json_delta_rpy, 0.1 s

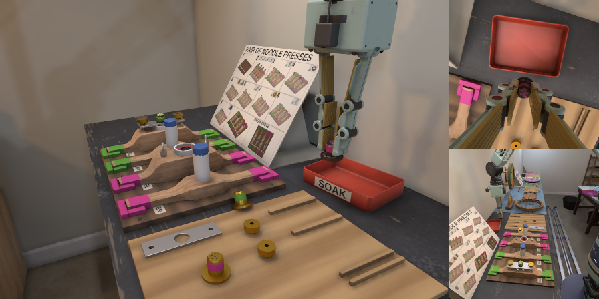R 817 -268 115, -2 1 -100, 15 -99 -1, 22. Camera 398 -697 329, 38 85 -37, 90 -42 -3

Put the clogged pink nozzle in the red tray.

{"arm": {"position": {"x": 19.6, "y": -1.5, "z": -9.5}, "rotation": {"roll": -0.1, "pitch": 0.0, "yaw": 0.4}, "grip": 0.08}}
